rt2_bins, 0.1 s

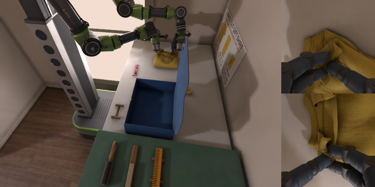R 500 162 65, 22 19 -96, -3 -98 -21, 0, tips 0 -5 142, 12 8 145, -12 6 144. L 618 167 63, -14 -2 -99, 49 -87 -5, 0, tips 0 6 141, 12 -8 144, -12 -7 144. Base. Camera 551 -815 730, -12 64 -76, 99 17 -2

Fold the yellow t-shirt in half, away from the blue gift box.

0 128 127 125 128 128 128 255 128 128 128 128 128 128 128 128 128 128 127 125 128 128 128 255 128 128 128 128 128 128 128 128 128 128 128 128
